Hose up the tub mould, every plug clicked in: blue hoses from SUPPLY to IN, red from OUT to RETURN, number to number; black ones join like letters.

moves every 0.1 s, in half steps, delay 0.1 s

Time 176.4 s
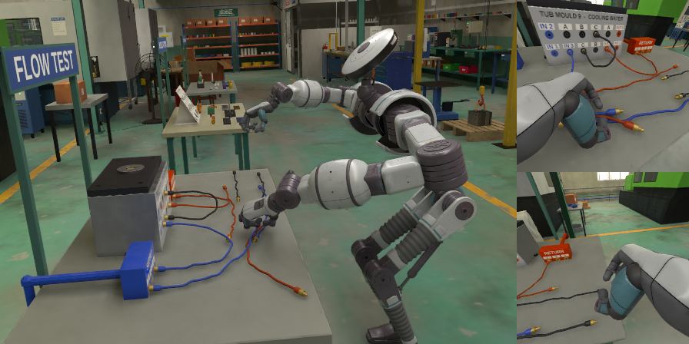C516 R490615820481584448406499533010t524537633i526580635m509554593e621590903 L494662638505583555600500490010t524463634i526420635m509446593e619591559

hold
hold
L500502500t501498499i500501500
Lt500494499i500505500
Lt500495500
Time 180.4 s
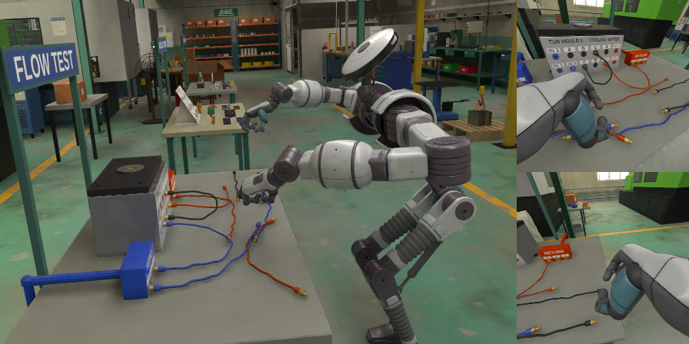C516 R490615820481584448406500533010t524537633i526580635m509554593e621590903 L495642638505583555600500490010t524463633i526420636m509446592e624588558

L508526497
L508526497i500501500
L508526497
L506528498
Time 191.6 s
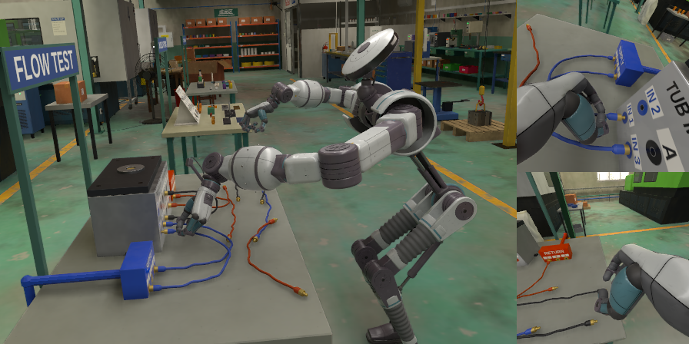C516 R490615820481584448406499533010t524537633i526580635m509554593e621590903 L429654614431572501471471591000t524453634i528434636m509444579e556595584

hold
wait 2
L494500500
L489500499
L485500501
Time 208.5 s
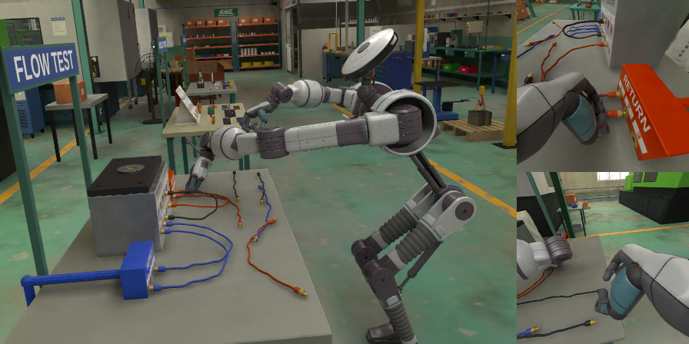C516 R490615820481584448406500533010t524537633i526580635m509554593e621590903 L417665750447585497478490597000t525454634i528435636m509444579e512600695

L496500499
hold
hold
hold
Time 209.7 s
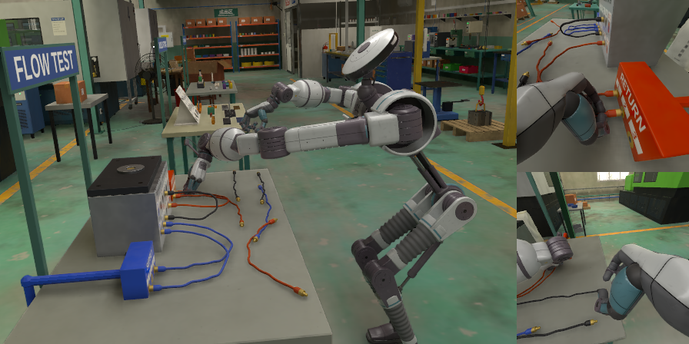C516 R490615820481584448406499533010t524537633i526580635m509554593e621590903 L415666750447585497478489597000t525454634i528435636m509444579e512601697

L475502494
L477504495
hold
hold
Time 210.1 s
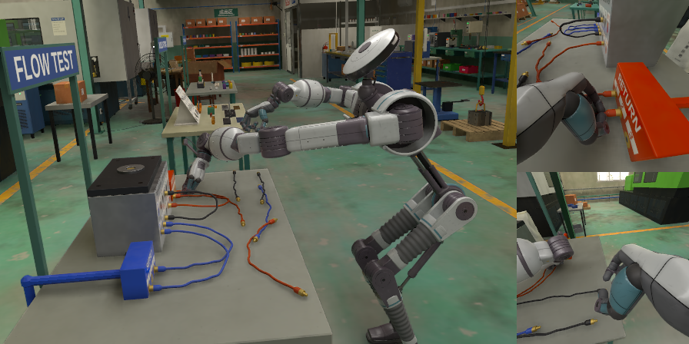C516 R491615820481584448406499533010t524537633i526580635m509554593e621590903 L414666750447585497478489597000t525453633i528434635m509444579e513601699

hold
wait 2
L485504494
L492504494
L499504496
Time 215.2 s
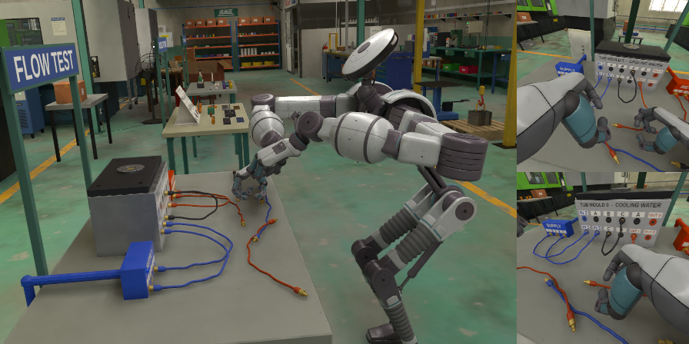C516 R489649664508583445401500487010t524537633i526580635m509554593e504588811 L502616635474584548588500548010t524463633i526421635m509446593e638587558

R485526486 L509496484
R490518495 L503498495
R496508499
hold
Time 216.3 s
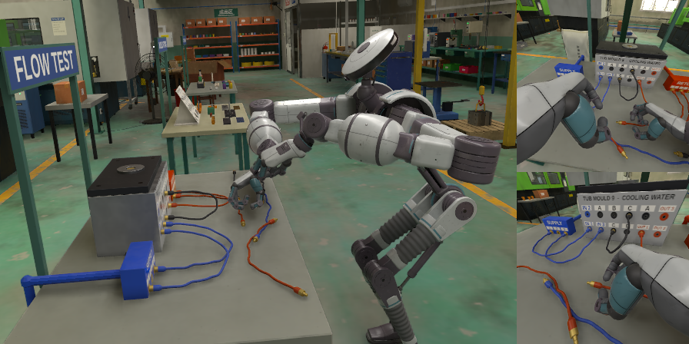C516 R486654661508583444401500486010t524537633i526580635m509554593e504592809 L504616632476584549590500544010t524463633i526421635m509446593e640588559

R487532498500504500500
R482540497500504500500
R482538497
R485530494501502502500e499512490
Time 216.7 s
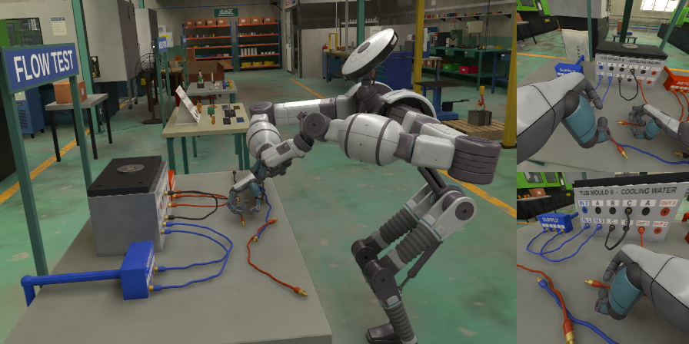C516 R483661660507583445401501488010t524537633i526580635m509554593e504596807 L504616632476584549590500544010t524463633i526421635m509446593e640588559

R488520496
R492512496
hold
hold
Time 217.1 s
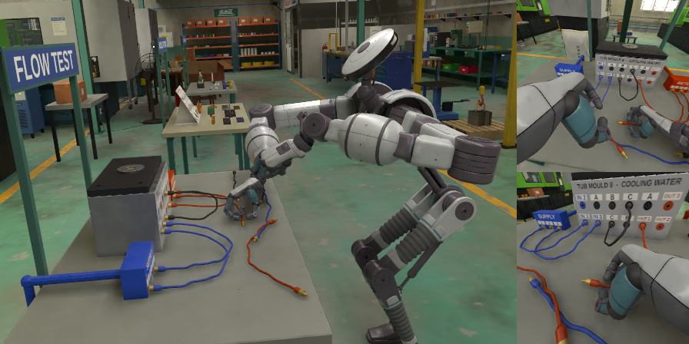C516 R481665659506583445401500489010t524537633i526580635m509554593e504598806 L504616632476584549590500544010t524463633i526421635m509446593e640588559

hold
hold
R500502500t500502500i500497500
R500504500t500503500i501495500
Rt500503500
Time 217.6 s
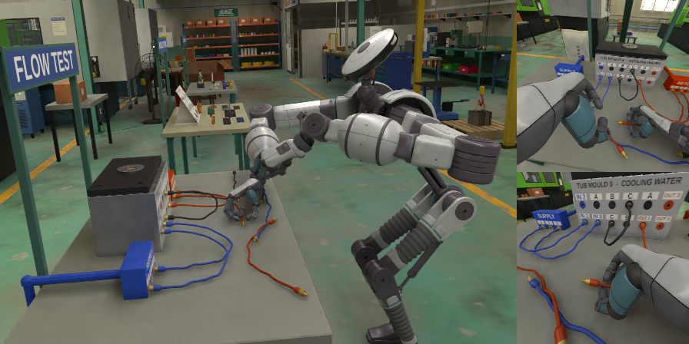C516 R481665659506583445401500489007t524538633i526577635m509554593e504598806 L504616632476584549590500544010t524463633i526421635m509446593e640588559

R500502500t500503500i501495500
Rt500503500i501495500
Rt500503500i500495500
Rt499504500i500495500
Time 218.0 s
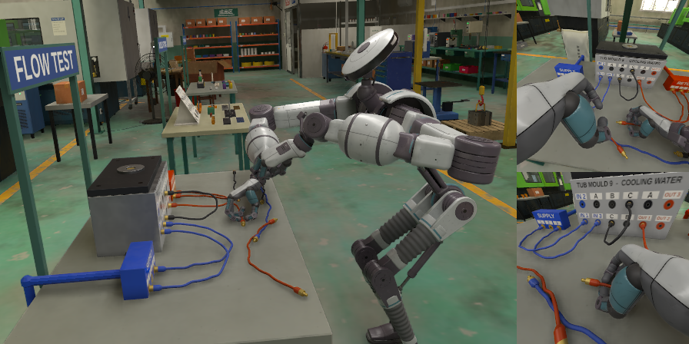C516 R481665659506583445401500489001t525542633i527571635m509554593e504598806 L504616632476584549590500544010t524463633i526421635m509446593e640588559

Rt499504500i500495500
Rt500504500i501495500
Rt500505499i501495499
Rt499501499i500499499
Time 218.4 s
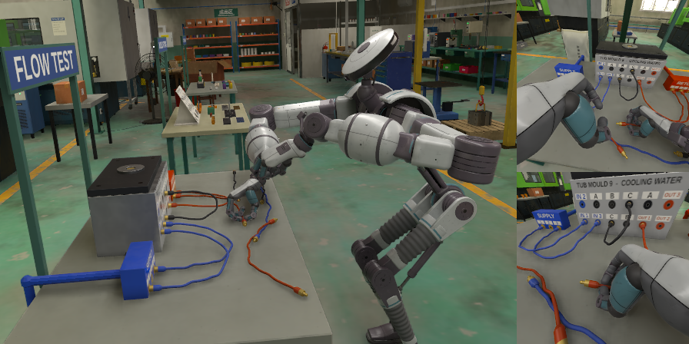C516 R481665659506583445401500489000t525544634i528567636m509554593e504598806 L504616632476584549590500544010t524463633i526421635m509446593e640588559

Rt500507496i501494496m500500498
Rt501513493i502488493m500499496
Rt502517491i504484490
Ri503485491m500500496
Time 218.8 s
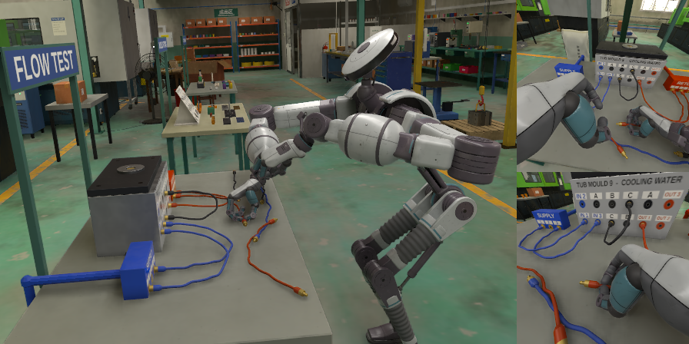C516 R481665659506583445401500489000t525545633i528566635m509554591e504598806 L504616632476584549590500544010t524463633i526421635m509446593e640588559

R500498500t500512494i502489494m500500496
R500490500t500508497i501493497m500500496
R500480500t500507497m500500496
R500464500m500500496
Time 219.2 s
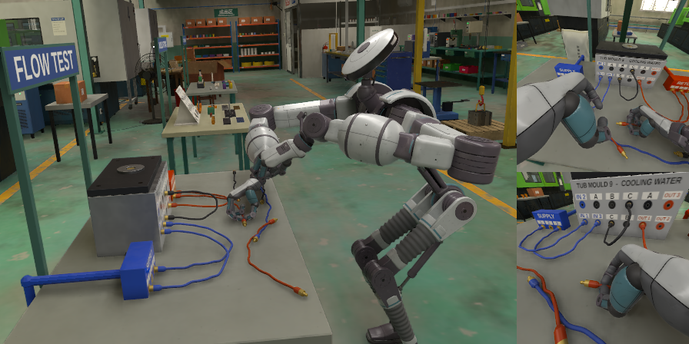C516 R481663659506583445401500489000t525546634i528566635m509554585e504597806 L504616632476584549590500544010t524463633i526421635m509446593e640588559

R500454500t500508496m500500496
R500446500m500500496
R500452500
R499462498m500501498
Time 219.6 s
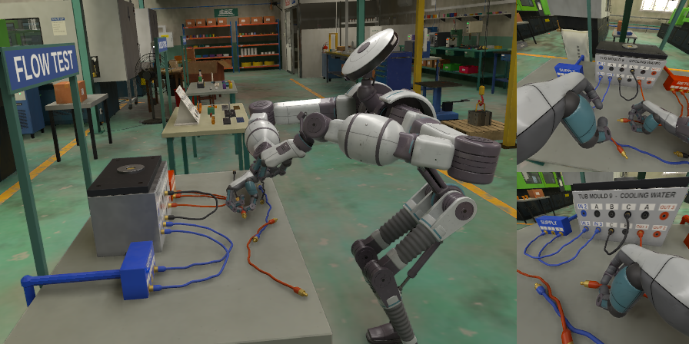C516 R481654659506583445401500489000t525545634i528566635m509554580e503591807 L504616632476584549590500544010t524463633i526421635m509446593e640588559

R500478500m500501498
R500488500m500502498
Rm500501499
hold
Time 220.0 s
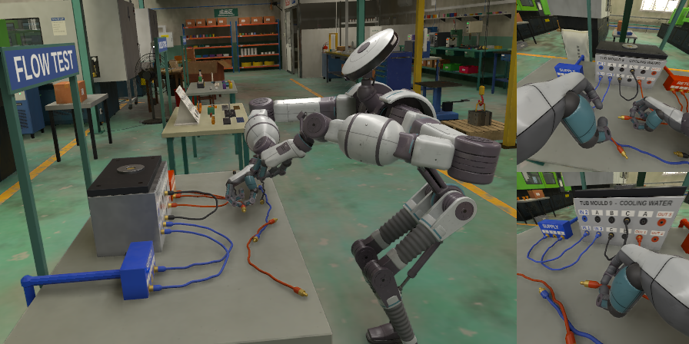C516 R481651659506583445401500489000t525545634i528566635m509556578e503589807 L504616632476584549590500544010t524463633i526421635m509446593e640588559

hold
hold
R496494501499504498500e499490498
R493486504499510498500
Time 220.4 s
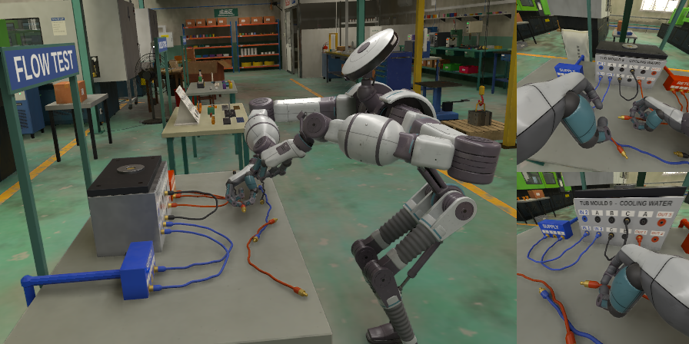C516 R481651659506583445401500490000t525545634i528566635m509556578e503589807 L504616632476584549590500544010t524463633i526421635m509446593e640588559

R491474509499518496500
R488466515499526496500
R483456518498534494500
R479450520498540494500t501510495i502491495
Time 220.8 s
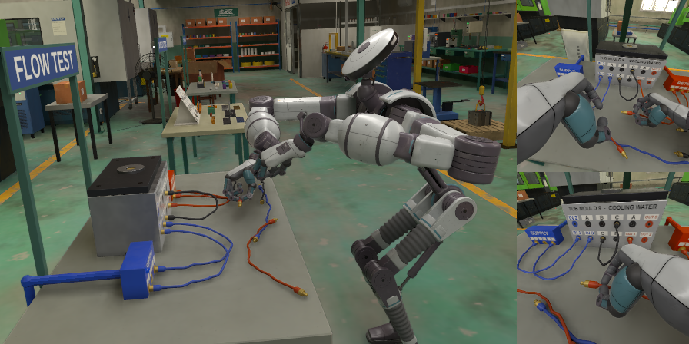C516 R478644662499582443400503507000t525545634i528566635m509556578e503586807 L504616632476584549590500544010t524463633i526421635m509446593e640588559

R477444520497542492500t501511494i502490494
R477444520497542492500t501513493i503488493
R477444520498542494500t501514492i503487492e497466472
R477446520498542494500t501516492i503486492e497466472
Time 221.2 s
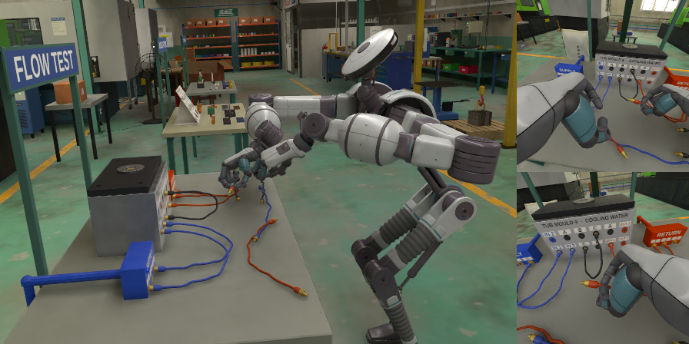C516 R473633667487581443407509534000t525546633i528566635m509556578e503582803 L504616632476584549590500544010t524463633i526421635m509446593e640588559

R475448521496542495500t501516491i503485491e497472473
R473456521496542495500e498476475
R468466525496542495500
R463476529496542495500
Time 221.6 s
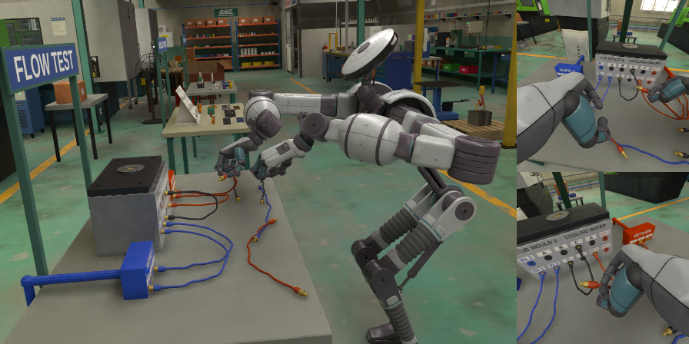C516 R467624671474580446420514559000t525546634i528566635m509556578e502577799 L504616632476584549590500544010t524463633i526421635m509446593e640587559

R459488535494542496500
R457494535495542497500
R456504538495542497500t501515492i502486492
R457510535495542497500t501516492i502485491
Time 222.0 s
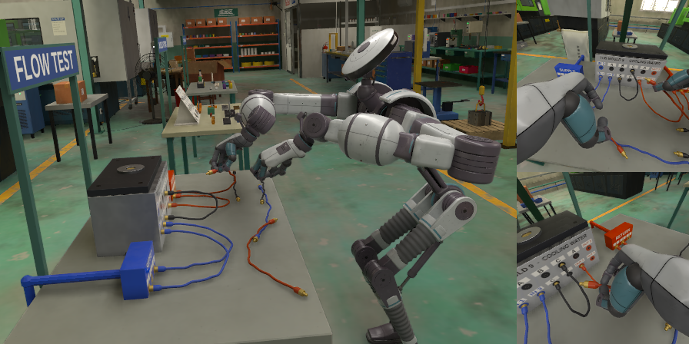C516 R458623679462579452441519578000t525546634i528566636m509556578e502578796 L504616632476584549590500544010t524463633i526421635m509446593e640587559

R459520535493542498500t501515492i502486492
R460528532493542498500t501516492i502485491e498502482
R462536532494542500500t501517491i502484490e499488477
R463536529494540500500e500476475
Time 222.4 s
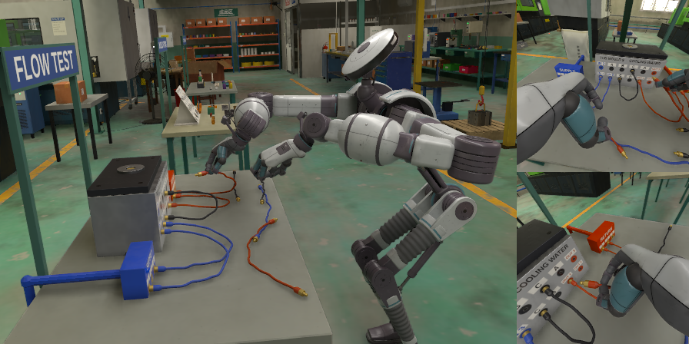C516 R449628686450577461466524591000t525546634i528566636m509556578e502578793 L504616632476584549590500544010t524463633i526421635m509446593e640588559

R466542526494540500500e499484473
R465544527494538500500
R463552521494532500500
R457558516496524501500t501515492i502485491
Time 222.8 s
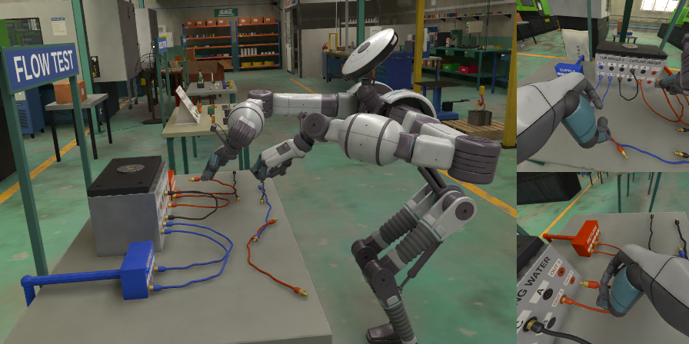C516 R442637691442576471490529595000t525546634i528566636m509556578e501579789 L504616632476584549590500544010t524463633i526421635m509446593e640588559

R454564509498516501500t501511494i502489494m500500499
R456566502t500509495i501491495
R461558498500504500500t500511494i500490494
R468546498t500513493i499488493m500500501
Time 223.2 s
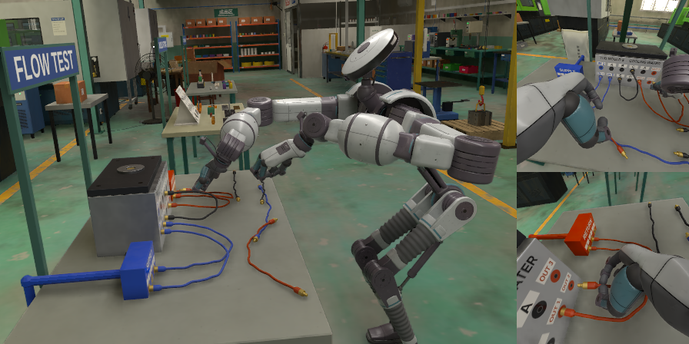C516 R433650692440576475498529596000t525546634i529566636m509556577e501587784 L504616632476584549590500544010t524463633i526421635m509446593e640588559

R476526497t501514493i501487492
R487514498t500513493i501488493
R496504499t501512494i502489494
Rt500509495i500492495m500500499
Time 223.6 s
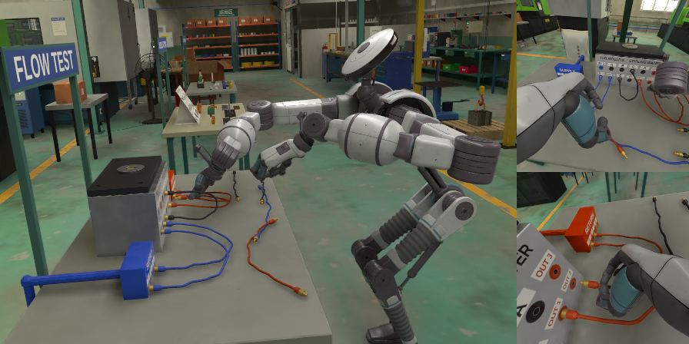C516 R429654692439576475498530596000t526546634i530566636m509556579e501589782 L504616632476584549590500544010t524463633i526421635m509446593e640588559

Ri499492495
hold
Rm500500501
hold
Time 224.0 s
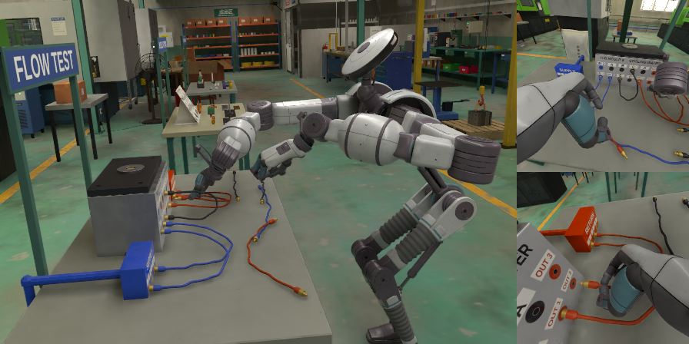C516 R429654692439575475498530596000t525546634i528566636m509556578e501589782 L504616632476584549590500544010t524463633i526421635m509446593e640588559

hold
R493502498499500503500
R485504499
R478506497
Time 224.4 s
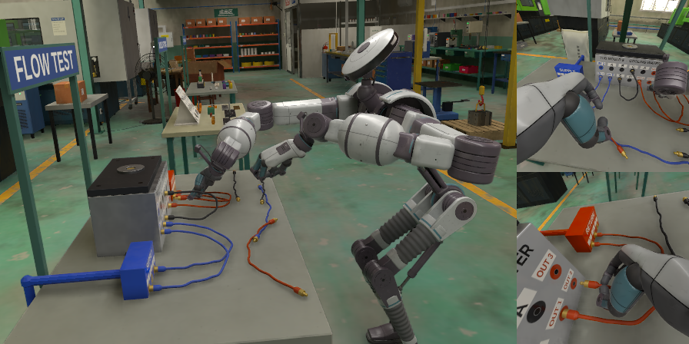C516 R428654692438575475497530595000t525546634i528566636m509556579e501589782 L504616632476584549590500544010t524463633i526421635m509446593e640588559

R476504497501500502500
R480502496
R485500499
R489500499
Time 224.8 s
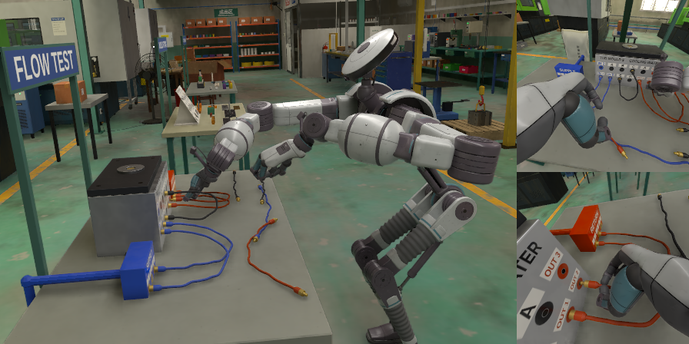C516 R424654691438574475497530595000t525546634i528566636m509556579e501590780 L504616632476584549590500544010t524463633i526421635m509446593e640588559

R492500501
R494500500
Rt501510495i502490495
Rt501512494i502489494
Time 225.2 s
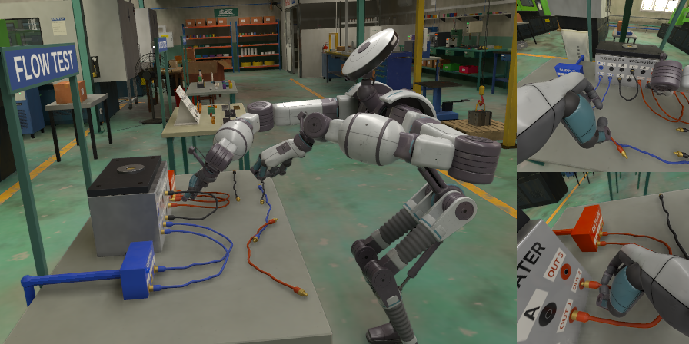C516 R423654691438574475497530595000t525546634i529566636m509556579e501590780 L504616632476584549590500544010t524463633i526421635m509446593e640588559

Rt501513493i502487492
Rt501515492i501486491
Rt501516491i501485490
Rt502517491i503484490
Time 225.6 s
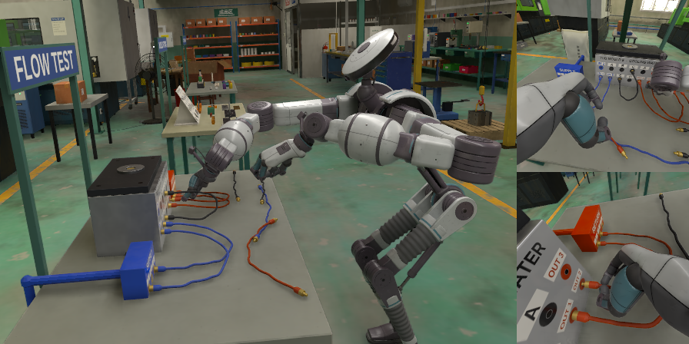C516 R423654691438574475497530595000t524546634i528566636m509556579e501590780 L504616632476584549590500544010t524463633i526421635m509446593e640588559

hold
hold
R496500499
R491500499
R487500498
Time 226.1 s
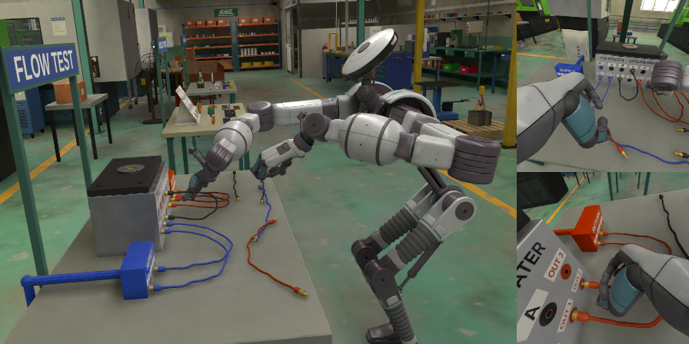C516 R423654691438574475497530595000t525546634i529566636m509556579e501590779 L504616632476584549590500544010t524463633i526421635m509446593e640588559

R482500497
R478500499
R475500500
R477502499
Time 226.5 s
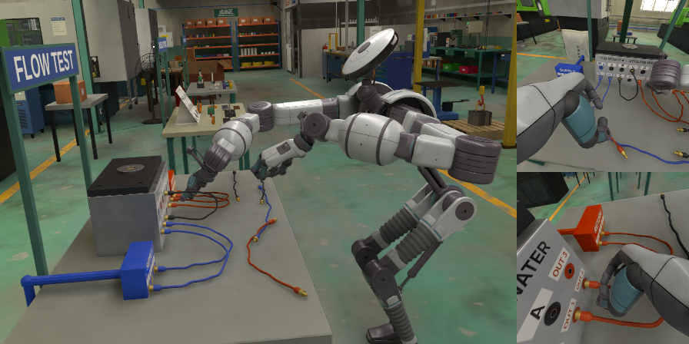C516 R421654691438574475497530595000t525546634i529566636m509556579e501590778 L504616632476584549590500544010t524463633i526421635m509446593e640588559

R478500499
R477500499
hold
hold
hold
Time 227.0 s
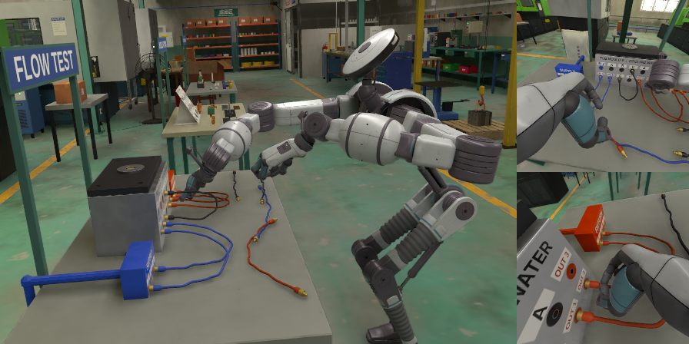C516 R421654691438574475497530595000t525547633i528566635m509556579e501590778 L504615632476584549590500544010t524463633i526421635m509446593e640588559

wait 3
R485500501
R492500501
R499502503500500500500
R505502503
R504502501
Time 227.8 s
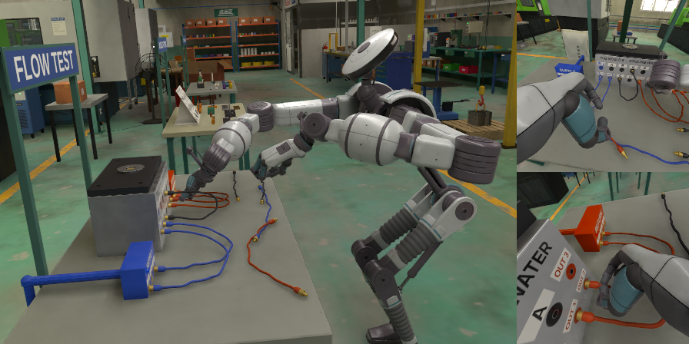C516 R421654691437574475497530595000t525546634i529566636m509556579e501590779 L504616632476584549590500544010t524463633i526421635m509446593e640588559

hold
Rt501513493i502487492m500500499
Rt500509495i501491495
Rt500508496i501492496
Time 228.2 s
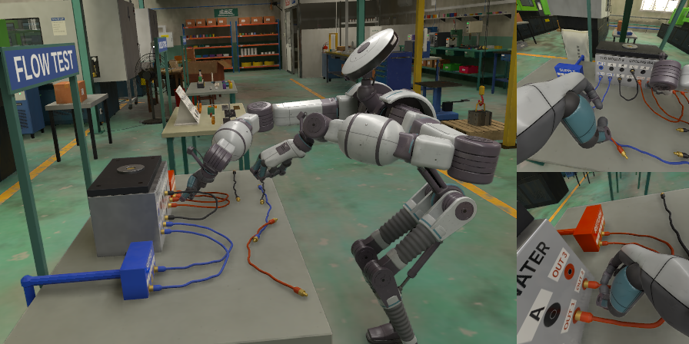C516 R421654691437574475497530595000t524546634i528566636m509556578e501590779 L504616632476584549590500544010t524463633i526421635m509446593e640588559

Rt501508496
hold
Rt501509495i502491495m500500501
Rt501511494i502489494
Rt501512494i502488493
Rt502514493i503487492
Rt501512493i501489493m500500501
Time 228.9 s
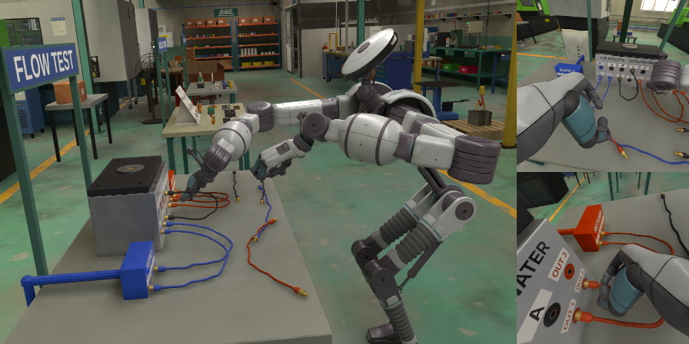C516 R421655691438574475497530595000t526546634i531566636m509556579e501590779 L504616632476584549590500544010t524463633i526421635m509446593e640588559

R498498501t499504496i498497496m500499506
Rt500494499i499510499m500500507
R500500500t499491500i498514500m500498510
R503496501t500491500i498513500m499499509 L500500506
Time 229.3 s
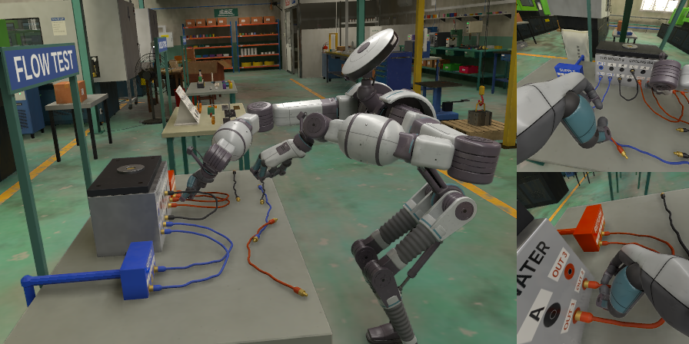C516 R421655691438574475497530595000t525543633i528571635m509555585e501590779 L504616632476584549590500544010t524463633i526421635m509446593e640588559

R508490504i499507500 L497502518
R518476509500498500500t500499500i500501500 L494506538500502500500
R527462518500496500500 L489512561500504500500
R537444530502492499500 L485516583500506500500
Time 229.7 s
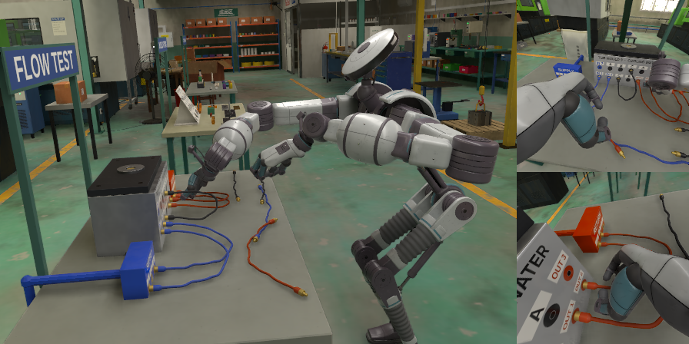C516 R424652692438574474496530595011t524536633i526580635m508554592e501587783 L503617637476583550590500544010t524463633i526421635m509446593e635586558

R546430542504488499500 L483518601500506500500
R550418549506484498500 L482518609500506500500
R552412554506480498500 L482518611500506500500
R552416561506480498500e506464557 L482518611500506500500e387468514
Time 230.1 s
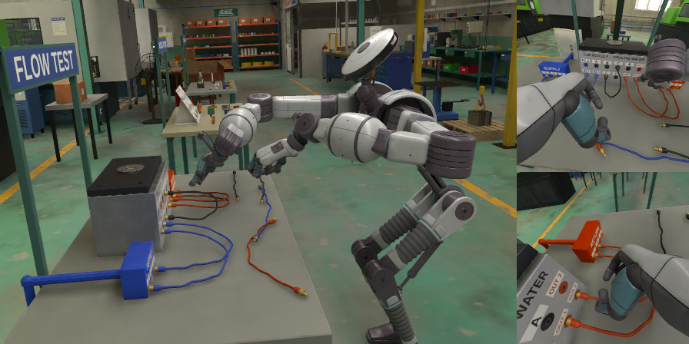C516 R433637700440575471488527595010t524537633i526580635m508554592e502578798 L500620657478583551592500540010t524463633i526421635m509446593e616582559

R551424570506478498500e523446600 L482518611500506500500e383466522
R548442581505478496500 L482518611500506500500e377470530
R544452595506478498500 L482520609500506500500e377478537
R544474601506478498500 L480520610500506500500e375482544
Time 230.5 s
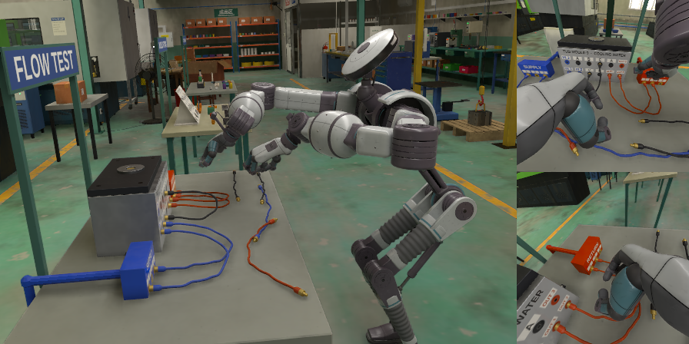C516 R443623714445576466474523594010t524537633i526580635m508554592e508568819 L496624679481583552593499536010t524463633i526421635m509446593e592576565

R542486608506478498500 L480520610500506500500e374488552
R539490611506478498500 L480518612500506500500e376490558
R540492613506478498500 L482518611501506502500e380488565
R542492613506478500500 L482518611501506502500
